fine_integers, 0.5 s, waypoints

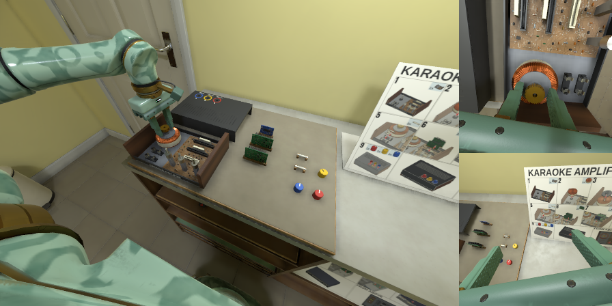R 478 -275 1179, 66 24 -71, 34 -94 -1, 110. L 456 383 930, 0 0 -100, -99 12 0, 38. Base. Head 24 49. Camera 183 32 1264, 59 27 -76, 41 -91 0
47815,-27527,117923,-27450,-4832,-11226,11000,45570,38314,93020,20826,-23511,-53,3792,0,0,0,4196,8619

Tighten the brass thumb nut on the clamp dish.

47821,-27524,117916,-27448,-4831,-11226,11000,45584,38284,93064,29891,-9545,-62,3792,-6,0,0,4196,8615
